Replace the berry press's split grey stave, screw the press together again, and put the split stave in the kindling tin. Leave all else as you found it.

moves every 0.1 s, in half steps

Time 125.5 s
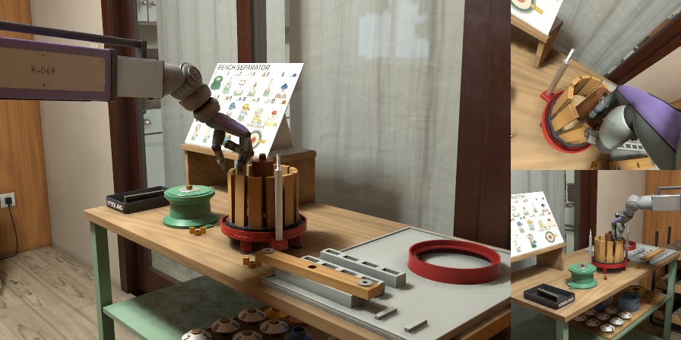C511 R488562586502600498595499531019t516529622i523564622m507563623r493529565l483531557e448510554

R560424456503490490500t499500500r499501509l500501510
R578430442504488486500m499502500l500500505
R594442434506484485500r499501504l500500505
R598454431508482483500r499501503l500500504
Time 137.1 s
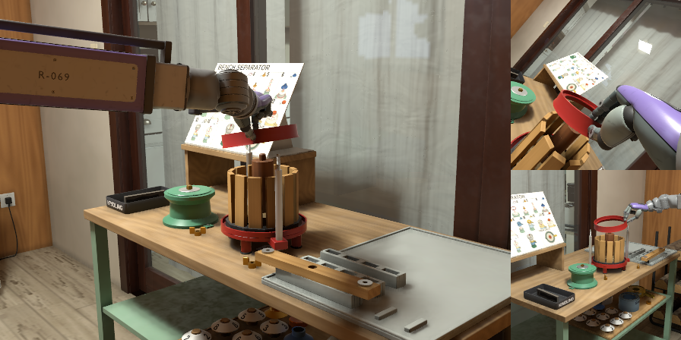C511 R498542571516582555515443581002t512537621i523554621m507553623r492529564l482531557e468513507

hold
hold
hold
Rt505518493m498486492
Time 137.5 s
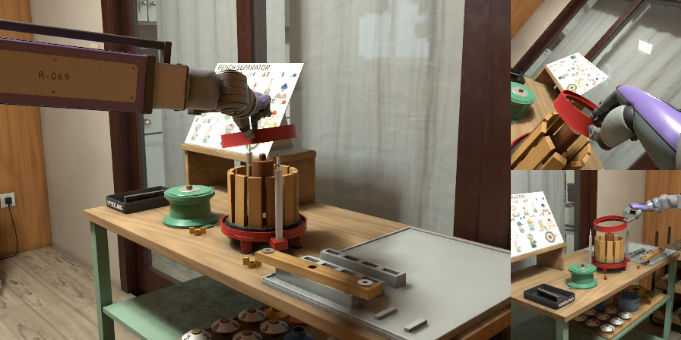C511 R498542571515582555516443581002t512537621i523554621m507553623r492529564l482531557e468513507

R501496496
hold
hold
R499498496
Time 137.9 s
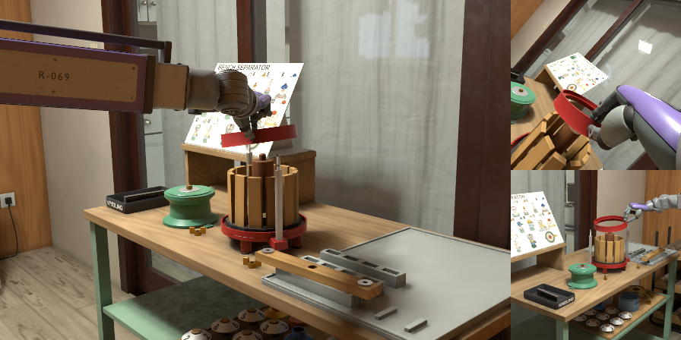C511 R498541571515582555516443581002t513537621i523554621m508553623r492529564l482531557e468513507

hold
hold
R504504499507500507500t505519492i499494498m497485491
R510510497514500516500
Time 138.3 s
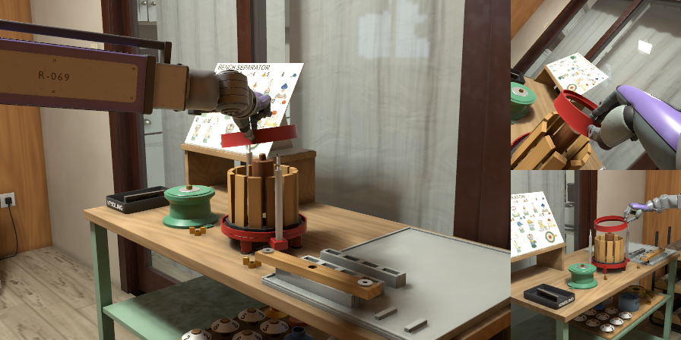C511 R498542571514582556516442580002t513537621i523555621m507553623r492529564l482531557e469514507

R515520496517500521500
R514528498514500518500
R510540499506502513500
R504546503497502506500i498491497m499488492
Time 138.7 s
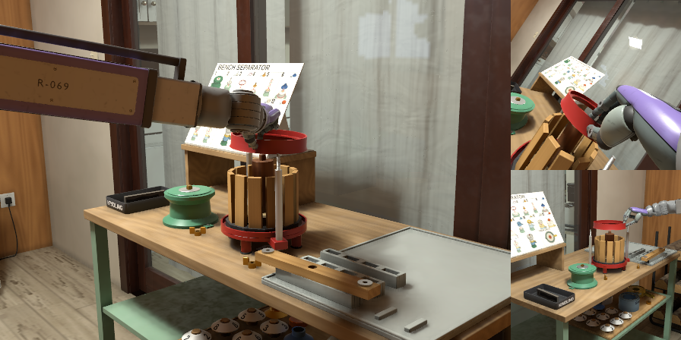C511 R500548571504578563524438575002t515537621i524556621m505551622r492529564l482531557e473521506

R499546504494500503500
R499540504494500501500
R500524500
R498508498498500500500
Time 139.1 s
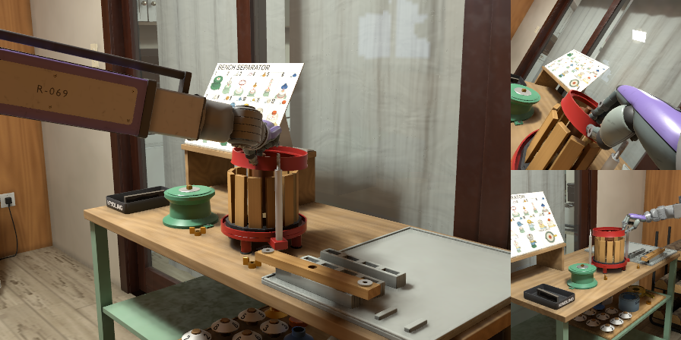C511 R500556572503580559526442577002t516537621i523556621m508551622r492529564l482531557e474527508

hold
hold
hold
R483494504493500495500
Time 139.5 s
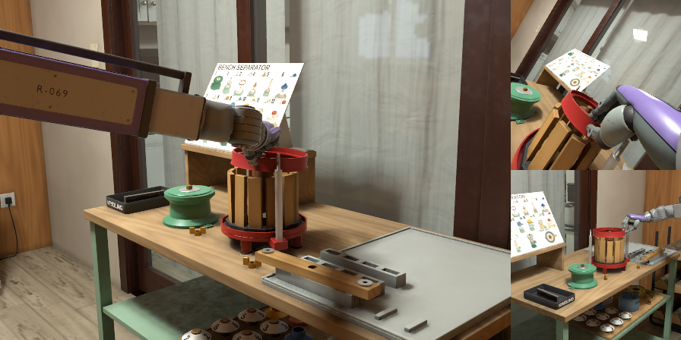C511 R500557572503581559525443578002t516537621i523556621m508551622r492529564l482531557e474526508

R470496510485498490500
R473504508
R488516502
R497518494500500500500i499493498m497487493
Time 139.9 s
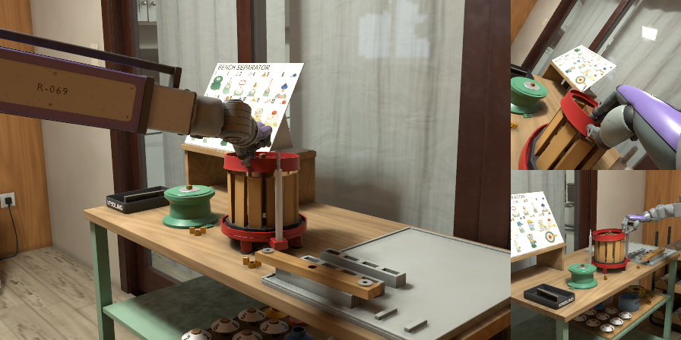C511 R496558573506585553522447582002t516537621i523555621m508551622r492529564l482531557e470525510

R499512490
R499508492
R499510496504500499500m500489493
R498514498
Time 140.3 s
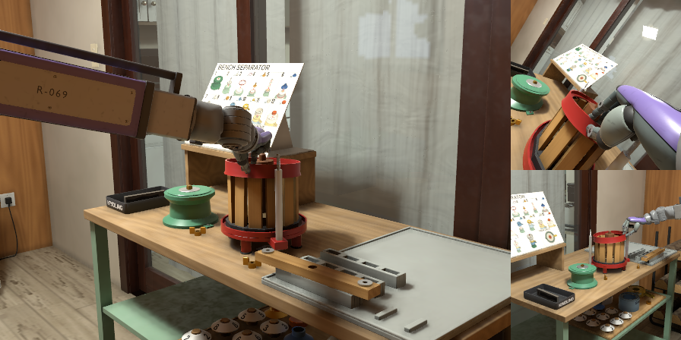C511 R496561572506585553522447582002t515537621i524555621m505551622r492529564l482531557e470527509

R500518498506500499500
R501516496508500497500
R501516496508500497500t501519492m499489494
R503512496
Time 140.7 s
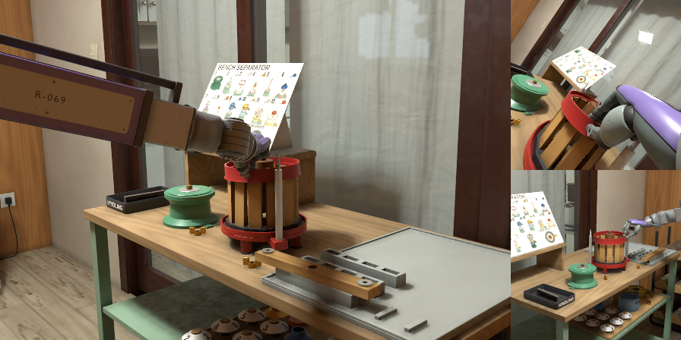C511 R496564572508582557521443579001t516537621i524555621m506551621r492529564l482531557e469532508

hold
R502504500
hold
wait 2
Rt499510497i499497499m498494497
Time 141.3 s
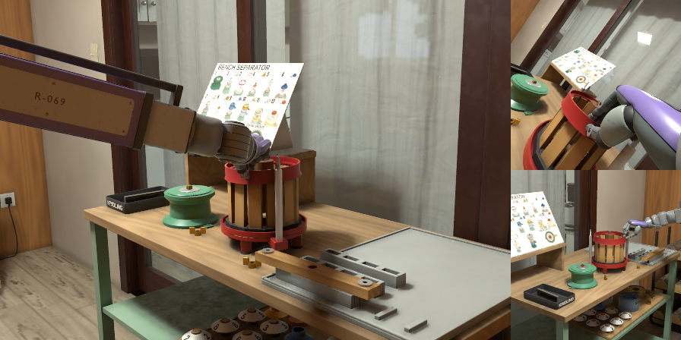C511 R496564572508582557521442579001t517537621i524555621m508551621r492529564l482531557e469532508

Rt501500500i500501500m501500500r500500501l500500501
Rt500499500m500501500r500500499l500500499
Rm500501500r500500499l501500500
R500500500t499499500i500501500r500500499l501500500
Rt500499500m500501500
Rt499495500i500505501m501505500r500500501l500500501
R500500500t499491500i500509501m502514500r499501505l500500502
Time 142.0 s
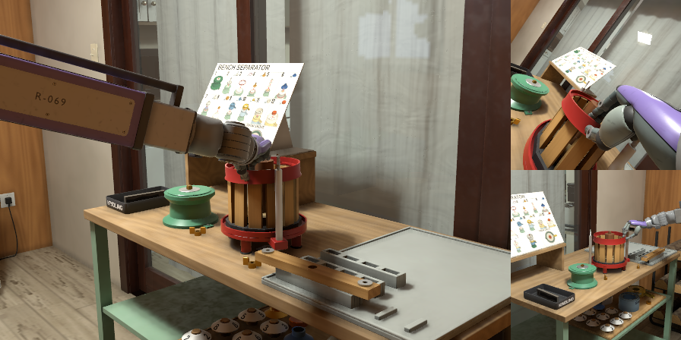C511 R496565572508582557521442579008t517533622i524558622m508554622r492529564l482531557e469532508

Rt498492500m500516500r499500506l500501509
Rt499497500m498510501r500500504l500500506
R500494498t499501500m497502501r500500506l500501508
R500488498t500502500r500500505
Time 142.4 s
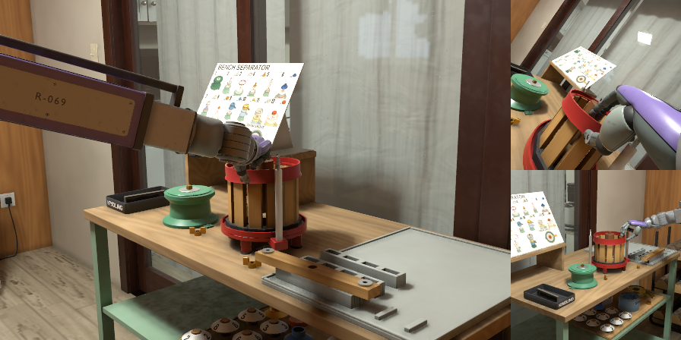C511 R496564572508582557521443579025t515527622i524566623m507568623r492529571l482531564e469532508

R500480498t500502500r500500505l500502504
R498470498r500501503l500501502
R498462498l500501502
R498462498r499502502l501500503
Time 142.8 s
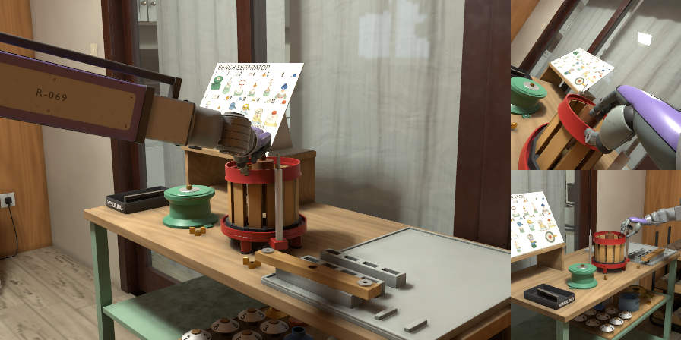C511 R496559572508582557521443579022t515529622i524566623m507566623r492530577l482532568e469528508

R500472498
R500486500
hold
hold
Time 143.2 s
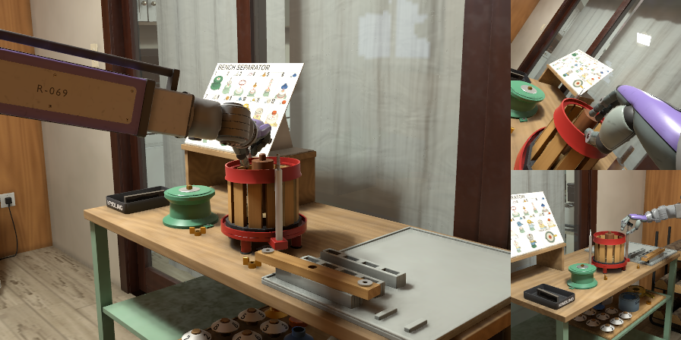C511 R496556572508582557521443579022t515529622i524566623m507566623r491532579l482532570e469525508

hold
R500492498500498500500
R504482499498494500500
R516468502492486499500
R528460504484476500500
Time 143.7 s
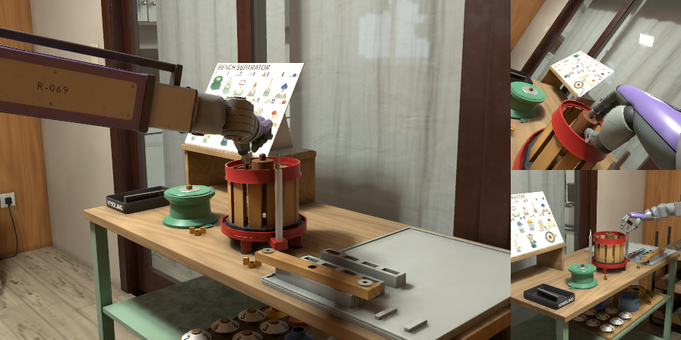C511 R497553572505583556518444581022t515529622i524566623m507566623r491532579l482532570e472522509

R539456507474462499500
R549458509468454496500
R555464511467448491500
R555474511467446490500
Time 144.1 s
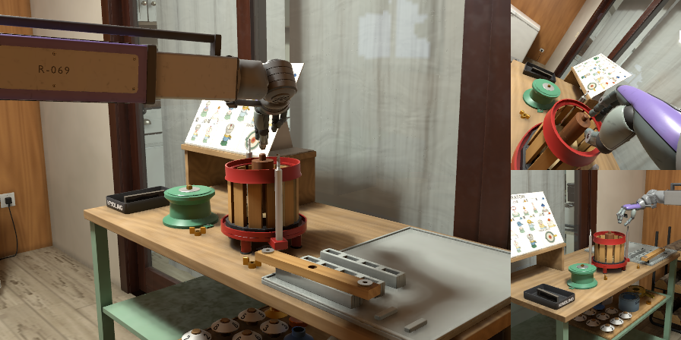C511 R505546574494592538491461592022t515529622i524566623m507566623r491532579l482532570e493508517

R553490511467446488500
R551506511468448484500
R549528511470448480500
R547542510473450478500
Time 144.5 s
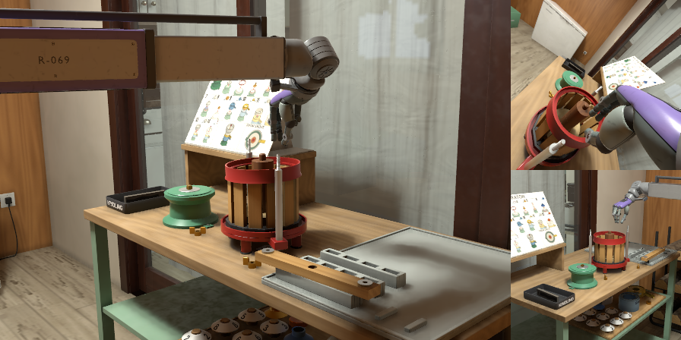C511 R516547575496599515454485587022t515529622i524566623m507566623r491532579l482532570e513501533

R537548509480458481500
R527546506486468486500
R516534502491482491500
R506520499495492495500
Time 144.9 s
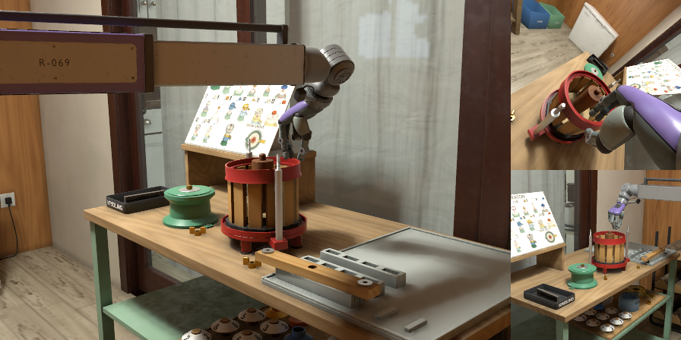C511 R523556577503600504434500575022t515529622i524566623m507566623r491532579l482532570e521505543

R500508498
hold
hold
hold
R498504500
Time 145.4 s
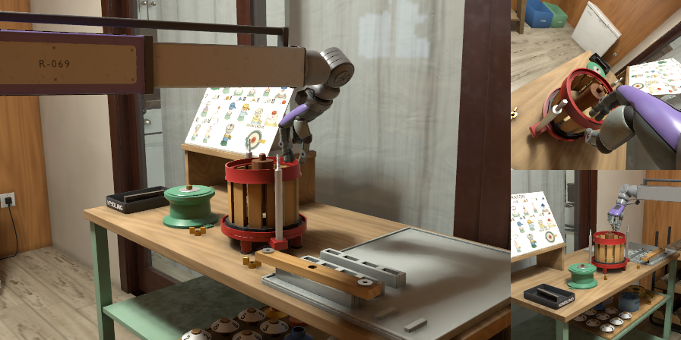C511 R523558577504600503433501575022t515529622i524566623m507566623r491532579l482532570e521506543

R496510501
R496514501
R498514500
R498512498
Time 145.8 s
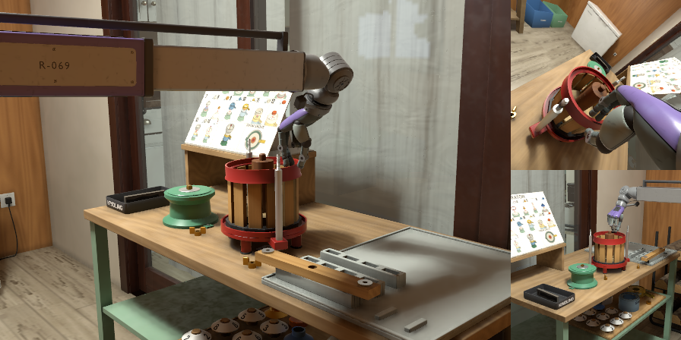C511 R522561577504600503434501575022t515529622i524566623m507566623r491532579l482532570e520508544

R498508498
R498506498
R500506498
R500506498
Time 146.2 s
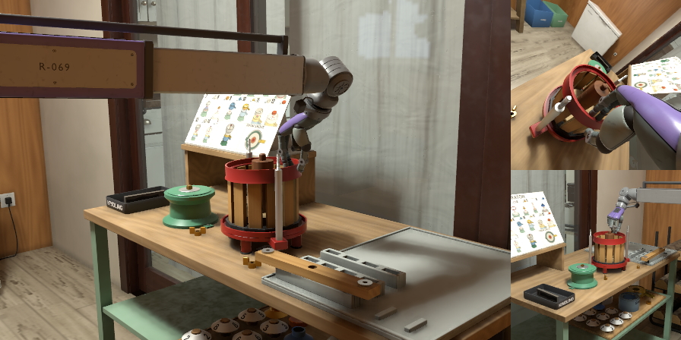C511 R522562577504600503434501575022t515529622i524566623m507566623r491532579l482532570e520510544

R500506498
R500508498
R501510496
hold
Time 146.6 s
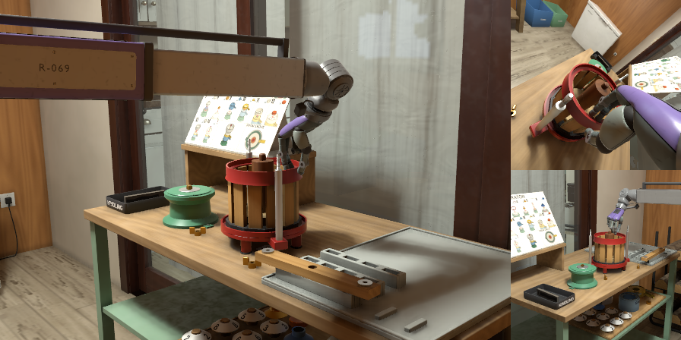C511 R522564577504600503434501575022t515529622i524566623m507566622r491532579l482532570e520511544

R498502498
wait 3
Rm500502501
R498502500m500502502
R498502502
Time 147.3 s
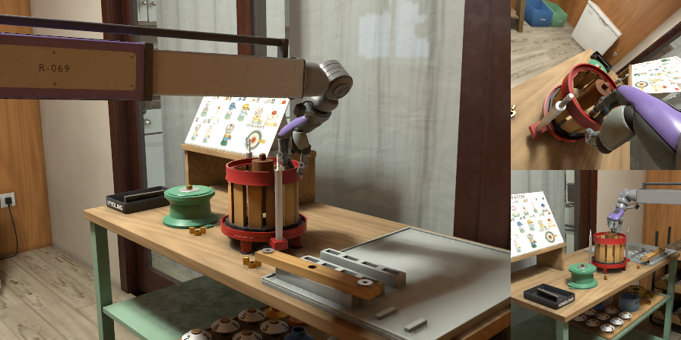C511 R522564578504600503434500575021t515529622i524566623m506564622r491532579l482532570e520512544

R498502502m500503502
R498500500
R498496500m500505502
R500488500m500506502
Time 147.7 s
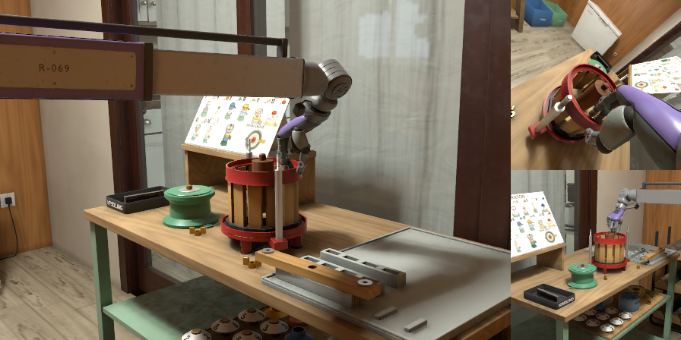C511 R522564578504600503434501575022t515529622i524566623m506566623r491532579l482532570e520511544

R500480498
R498470498m500500499
R499466496m500498499
R498476498
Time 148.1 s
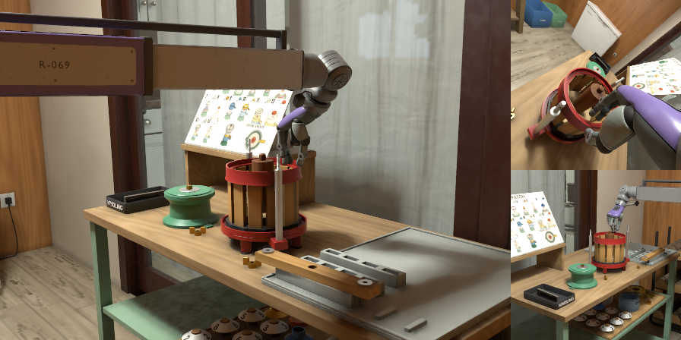C511 R522558578504600503434501575023t515529622i524566623m506567623r491532579l482532570e520507545

R500488498
Rm500499500
hold
hold
R489504494
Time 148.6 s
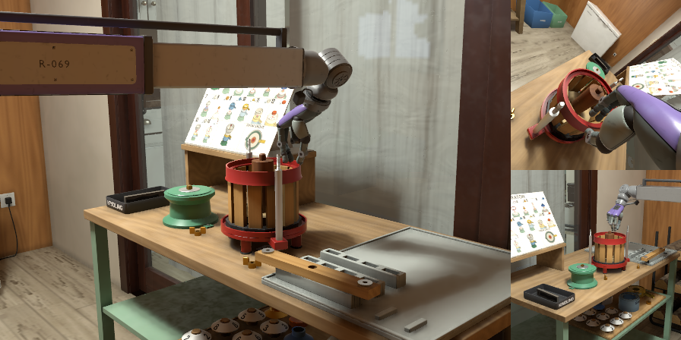C511 R522558578504600503434501575022t515529622i524566623m506566623r491532579l482532570e520506545

R481512493
R480522495
R488526500
R494526501
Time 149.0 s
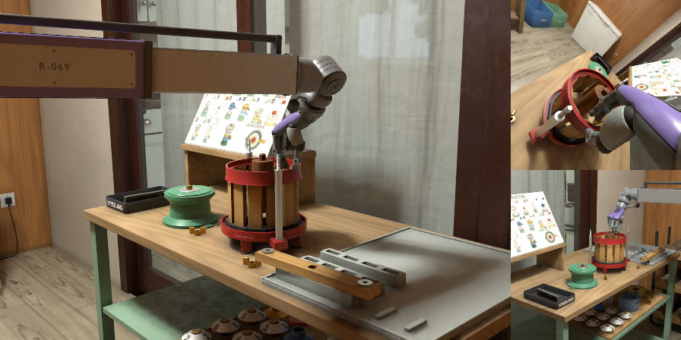C511 R519563578504600503434501575022t515529622i524566623m506566623r491532579l482532570e517510544

R496520501
hold
R496502501
R494498501
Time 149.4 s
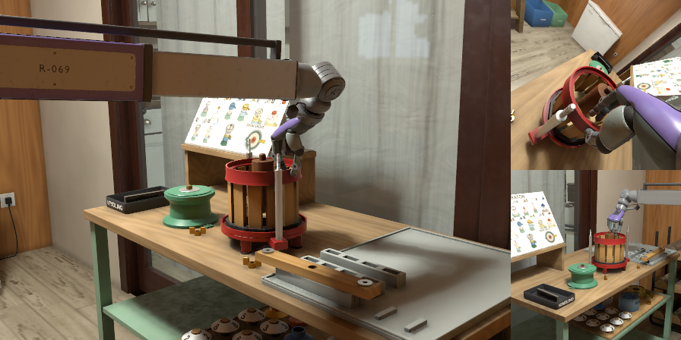C511 R518565578504600503434501575023t515529622i524566623m506566623r491532579l482532570e516512545

R494498503
hold
hold
hold
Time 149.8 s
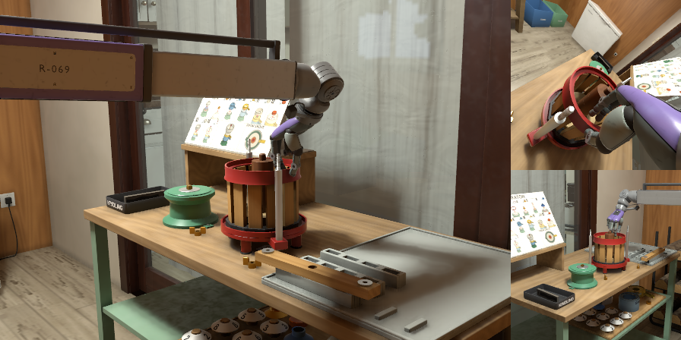C511 R518565579504600503434501575023t515528622i524566623m506566623r491532579l482532570e516512545

hold
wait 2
R501496496t499499500i500502500m500502500
R503494494t499495500i500506500m500506500
R503488494t499490500i500509500m500509500
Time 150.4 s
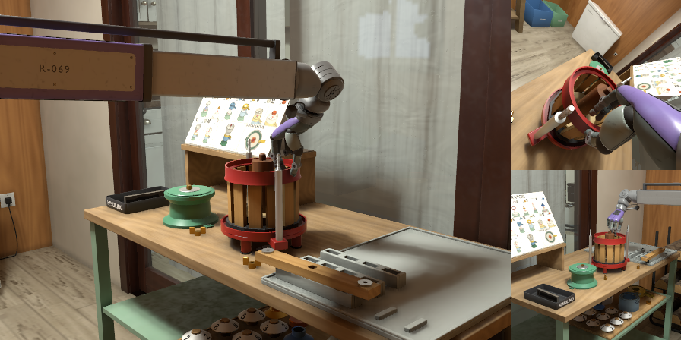C511 R518565579504600503434501575027t515527622i524568623m506568623r491532579l482532570e516512545

R503480494t500489500i500510500m500511500
R501478496t501490500i500509500m500510500
R501478496i500506500
R499468492500504500500
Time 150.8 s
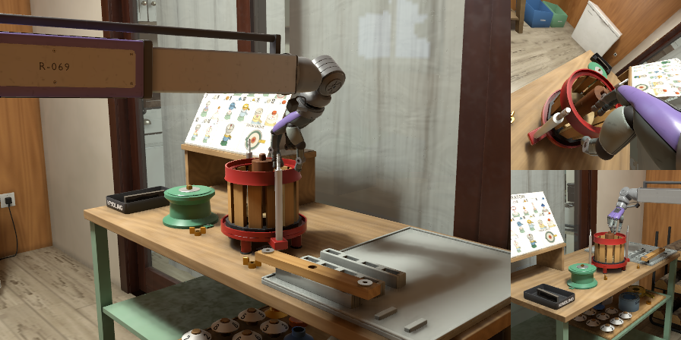C511 R518561578504600503434501575050t515515622i524580623m506581623r491532579l482532570e517509545

R500456484500510500500t500499500
R503446464500524500500
R508446443500538502500
R508448422500552502500
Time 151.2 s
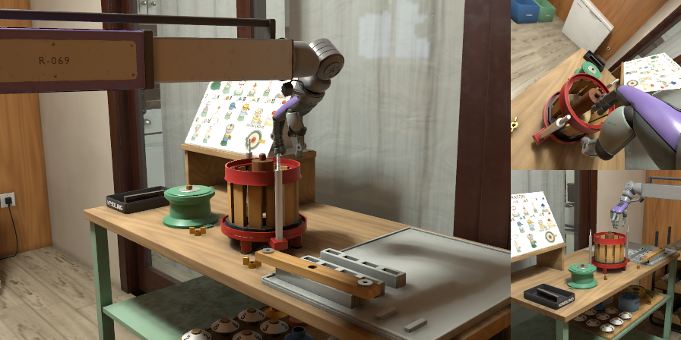C511 R519552572504600502445501584052t515514622i524581623m506582623r491532579l482532570e514501537

R510456413500560502500
R511482407500564502500
R513510405500566502500
R513544407500566502500
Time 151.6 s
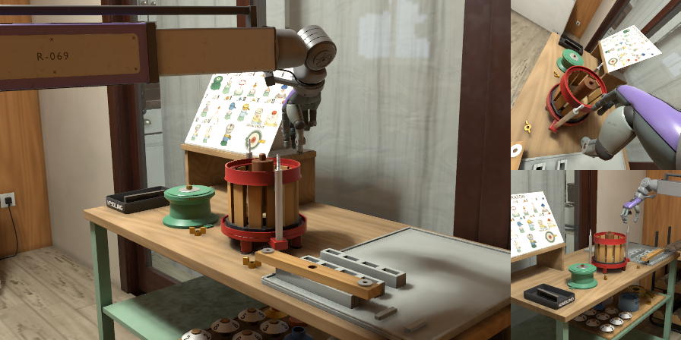C511 R522548554503600500486500599052t515514622i524581623m506582623r491532579l482532570e506498516

R511568407500564500500
R511588407500564500500
R511594407500564500500
R511598407500566502500
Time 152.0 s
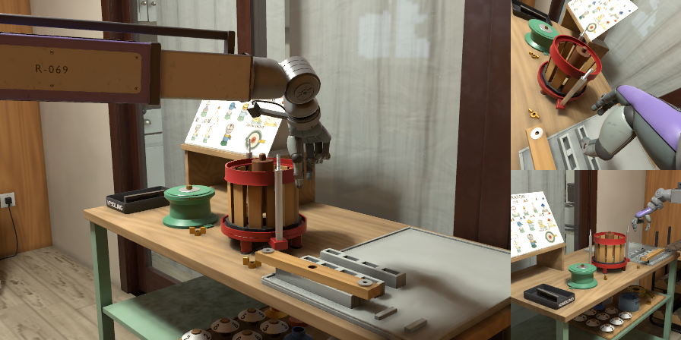C511 R524564536501600500530500595052t515514622i524581623m506582623r491532579l482532570e496511499

R511600405500566500500
R510596411500560500500
R509592420500554500500
R508578441498542500500
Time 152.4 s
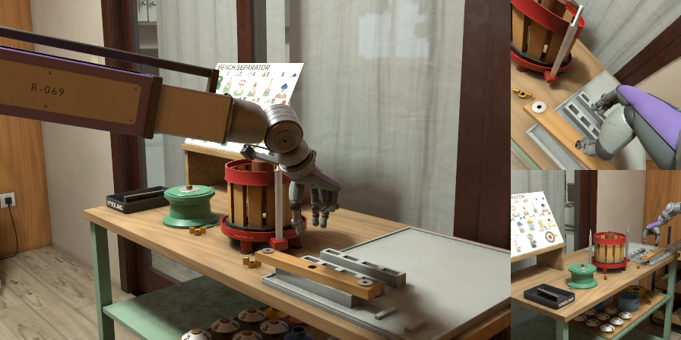C511 R527583519500600501566499575052t515514622i524581623m506582623r491532579l482532570e488527488

R505564462498526500500
R502542482498512500500
R501524494
R498510500
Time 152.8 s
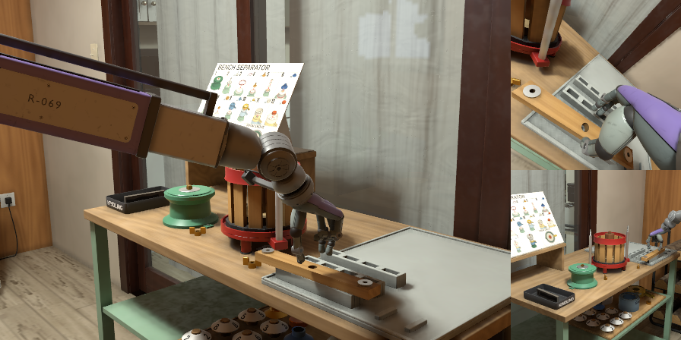C511 R527592514500600500575500566052t515514622i524581623m506582623r491532579l482532570e486535485

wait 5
R500498500
hold
hold
hold
